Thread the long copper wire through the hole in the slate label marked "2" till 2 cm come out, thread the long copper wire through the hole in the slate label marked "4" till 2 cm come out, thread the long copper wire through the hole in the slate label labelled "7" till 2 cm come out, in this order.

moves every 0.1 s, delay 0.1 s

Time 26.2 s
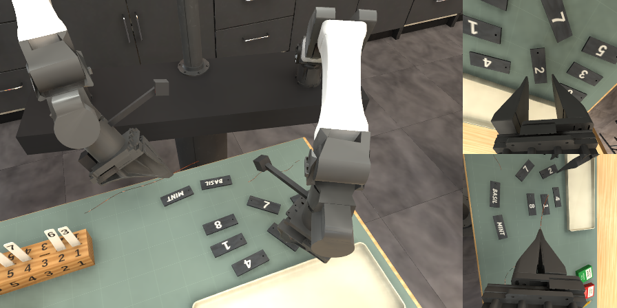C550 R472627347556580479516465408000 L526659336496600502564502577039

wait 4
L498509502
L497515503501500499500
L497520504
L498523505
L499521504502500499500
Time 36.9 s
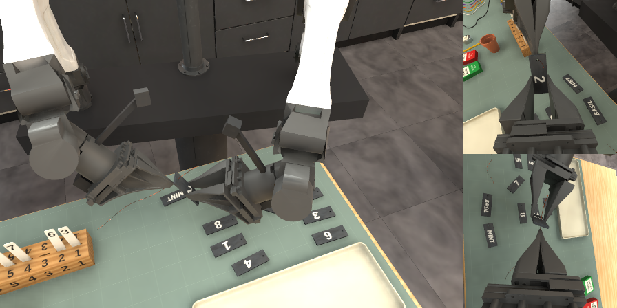C550 R473624340569571486514468406000 L480629340412547500503505600026

hold
hold
hold
L506493501499500501500
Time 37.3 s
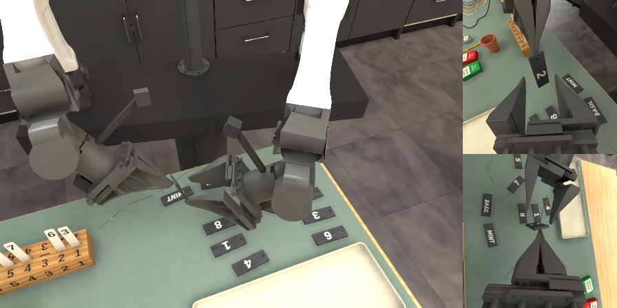C550 R473624340569571486514468406000 L480629340412547500503505600049

L514487501
L524483501498501501500
L532481499497501501500
L532487494490505498500
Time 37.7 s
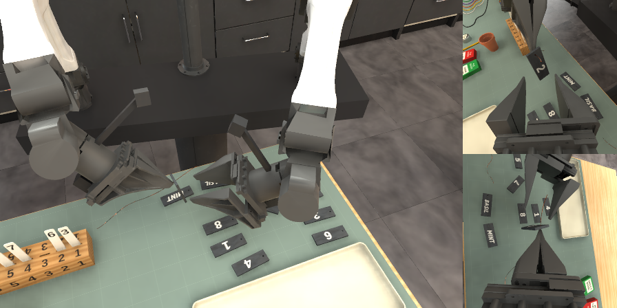C550 R473624339569571486514468406000 L484628341412547501503504600049

L527498492483509495500
L518510490475515491500
L513520490470520488497
L510525490469522487500
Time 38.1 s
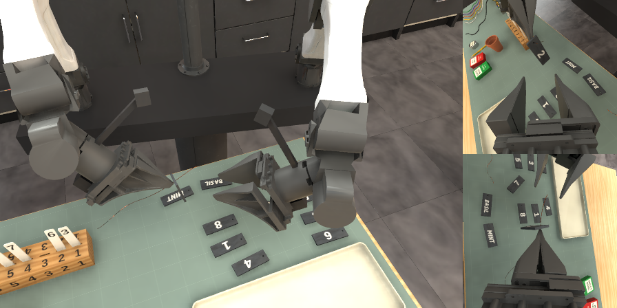C550 R473624340569571486514468406000 L494626339415552500515524596049

L510525491470523487500
L509524492470525486500
L507522493469528486500
L505521495470530486500
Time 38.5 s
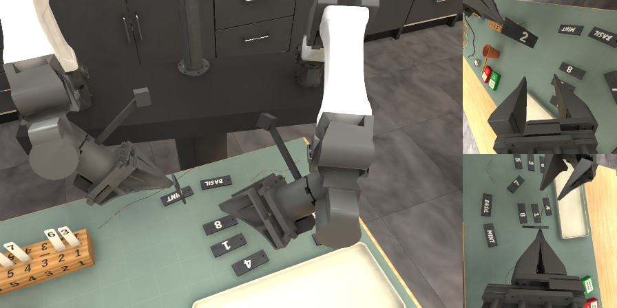C550 R473624339569571486514468406000 L497633335424565500547554570046

L505522496471531486500
L507523496472532486497
L508523496473533485500
L508522496476533485500
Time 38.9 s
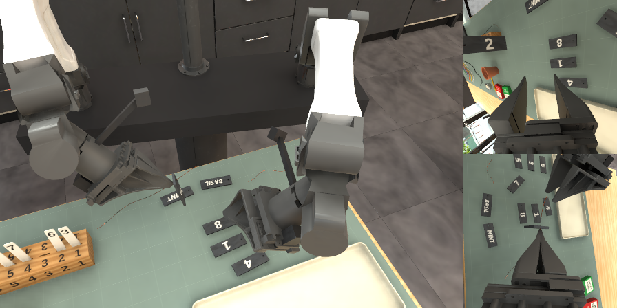C550 R473624340569571486514468406000 L500639333437577498575562521043

L507522495477533486500
L507522494478534486500
L507522493479536484500
L506522490479538484497
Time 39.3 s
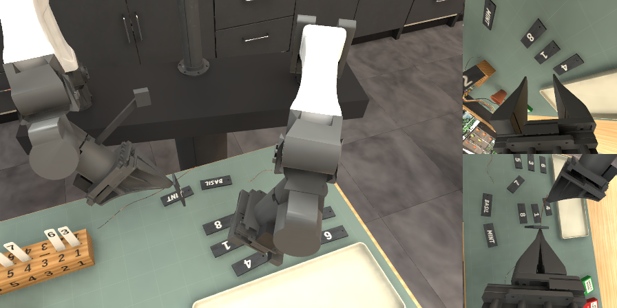C550 R473624340569571486514468406000 L503646331450587495583546469043

L505522490481538484500
L505523490483536485500
L503525489486531486500
L501525490491521490500
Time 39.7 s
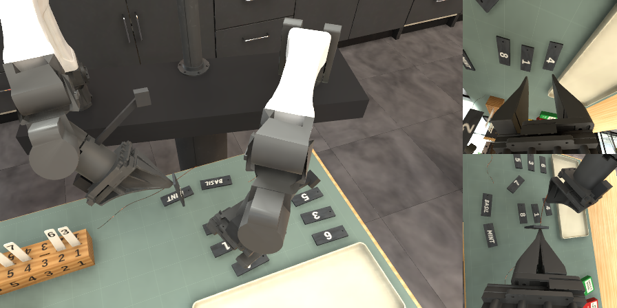C550 R473624339569571486514468406000 L505652326465593491563516424040

L498519489494513494500
L497514492
L497511495
hold
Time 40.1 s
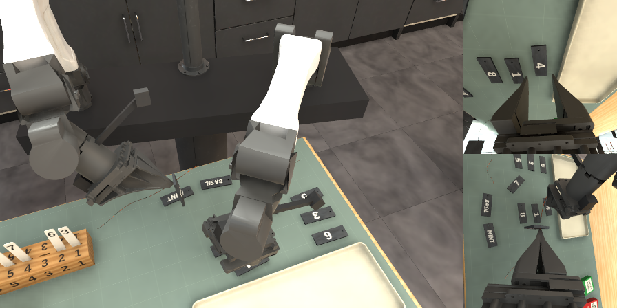C550 R473624340569571486514468406000 L506658323472595488548503412040

hold
L498504501500501499500
L498505501499501499500
L499512502
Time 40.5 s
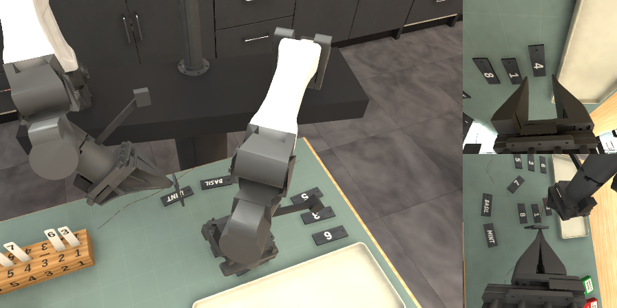C550 R473624340569571486514468406000 L505658322472595488548503412040

L499515503500500498500
L498510501
L497504497
L499509499499500499500
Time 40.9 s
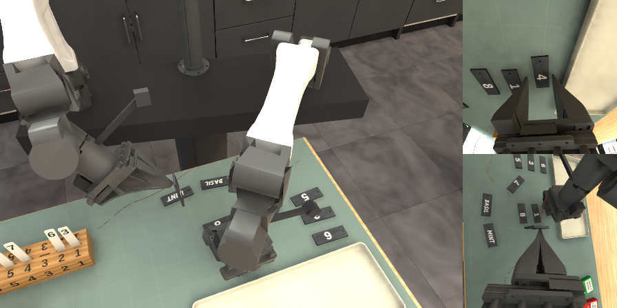C550 R473624340569571486514468406000 L506664323474596489548503412040

L500512502501500499500
L500512502
hold
hold
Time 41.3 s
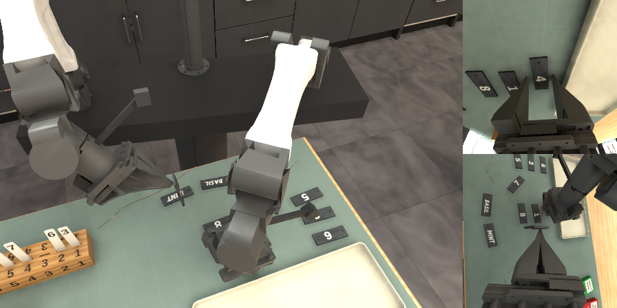C550 R473624340569571486514468406000 L506666323474596488548502412040

L500512502501500499460
hold
hold
hold
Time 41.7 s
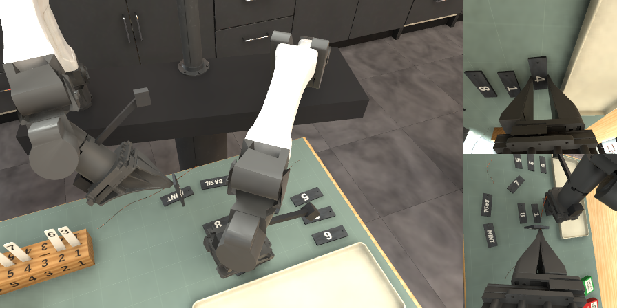C550 R473624340569571486514468406000 L505666323474596488548502412024

hold
hold
hold
R501498500 L499495502500500500500
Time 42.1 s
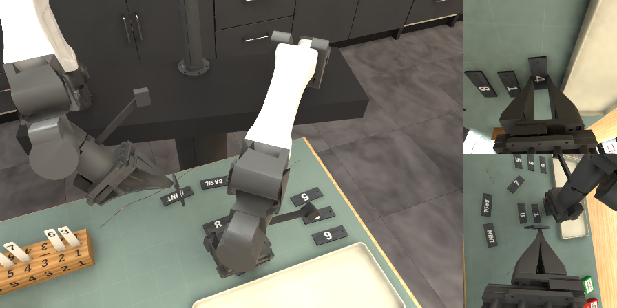C550 R473624340569571486514468406000 L505666323474596488548502412024

R500499499500500499500 L499478501500498501500
L499462503501492504500
L495450503500485507500
L492448503500476511500
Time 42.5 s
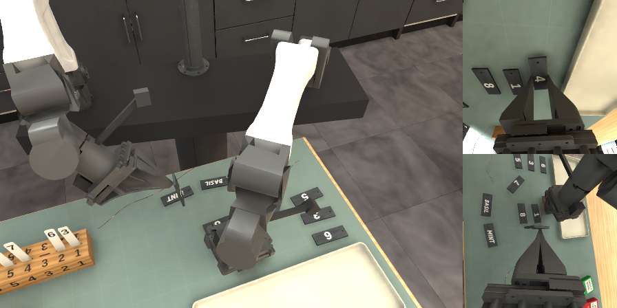C550 R473624339569571486514468406000 L506662324474596490551505414024

L492449502500469514500
L493452504502464516500
L494454506505462517500
L493456507507462518500
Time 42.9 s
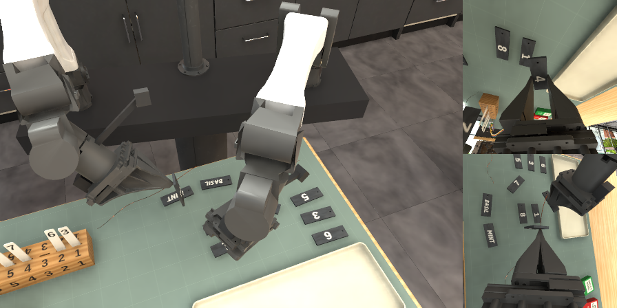C550 R473624339569571486514468406000 L503647327465592482576517438024

L493458508508463519500
L492458509508464520500
L493456509509465520500
L493455509509466521500
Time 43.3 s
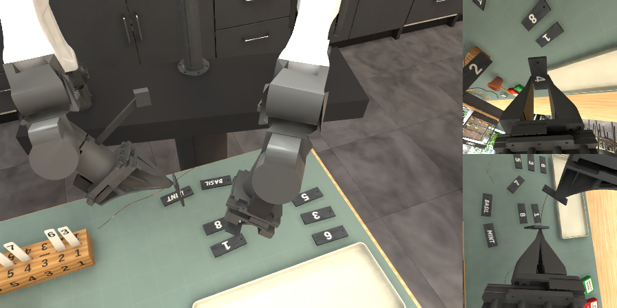C550 R473624339569571486514468406000 L500634330456586473590540483024

L493455509510467522500
L493457510510469522500
R500500499500500500500 L493460509510472521500
R497507494501504501500 L490468508509476519500
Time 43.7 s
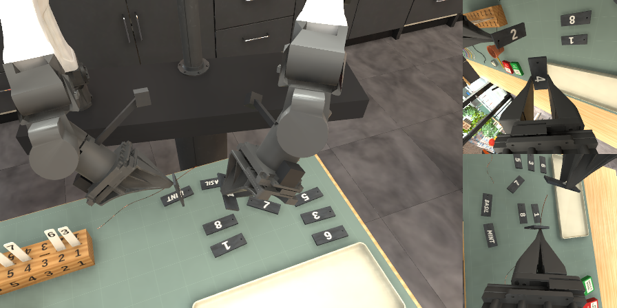C550 R473624339569571486514468406000 L497620333449578464574561526024

R493514488501508502500 L487477506508481516500
R493514489501507502500 L487488503505488511500
L488495501
L490496501
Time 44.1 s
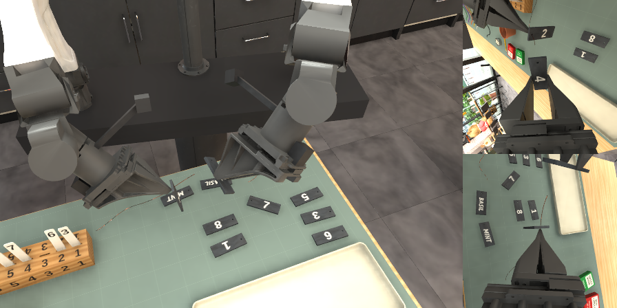C550 R472626337567572482509468406000 L493613335444572459551569551024

R498507498
hold
L496495501
hold
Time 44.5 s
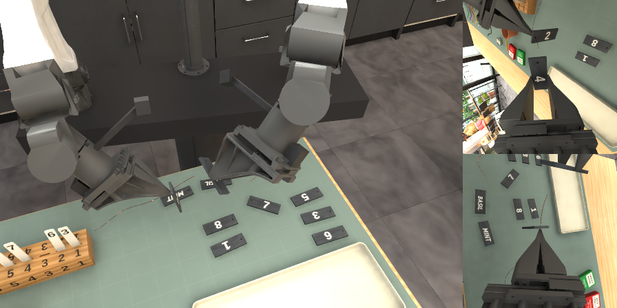C550 R471626337567572482509469405000 L492613335444572459550569552024

hold
hold
hold
hold
